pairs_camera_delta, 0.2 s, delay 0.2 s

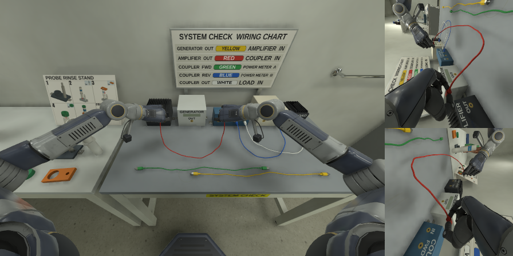R 155 -45 645, 0 2 100, -100 0 0, 3, tips 17 34 106, 19 59 108, 7 45 62, -10 43 56, -22 42 51. L -155 -44 645, 0 1 100, -100 0 0, 3, tips 17 -34 106, 18 -58 108, 6 -45 63, -10 -43 56, -22 -42 51. Base. Head 0 44. Camera 564, 0 -72 -70

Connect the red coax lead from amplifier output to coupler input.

R: position x=+5 y=+8 z=+73 rotation rx=+0.1 ry=-0.1 rz=-0.2 grip=-3 thumb thumb_x=+2 thumb_y=+15 thumb_z=-8 index index_x=+2 index_y=-14 index_z=-9 middle middle_x=+0 middle_y=+0 middle_z=+0 ring ring_x=-1 ring_y=+0 ring_z=-1 little little_x=+1 little_y=-1 little_z=+0 | L: position x=-17 y=+9 z=+71 rotation rx=+0.1 ry=-0.1 rz=+0.0 grip=-3 thumb thumb_x=+1 thumb_y=-9 thumb_z=-4 index index_x=+2 index_y=+10 index_z=-6 middle middle_x=+0 middle_y=+0 middle_z=+0 ring ring_x=+0 ring_y=+0 ring_z=+0 little little_x=+1 little_y=+0 little_z=+0 | base forward=+0 left=+0 turn_left=+0.0
